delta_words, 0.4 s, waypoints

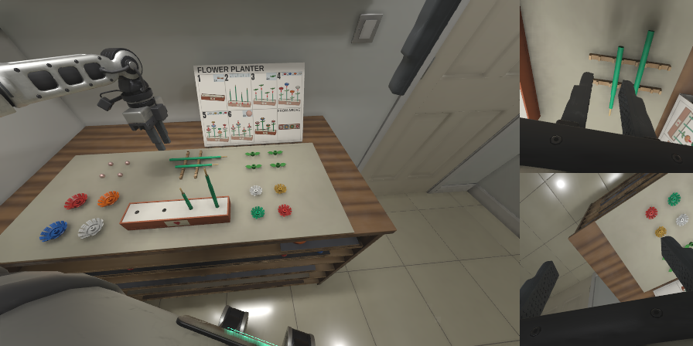R 191 59 158, 0 100 0, -97 0 26, 110. L -296 330 428, 7 99 -8, 3 8 100, 29. Base. Camera 468, 0 74 68, 100 0 0

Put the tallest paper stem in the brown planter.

R right 0 L right 42 down 88 away 57 tipaway 4 ccw 5 tipleft 26 B500500500
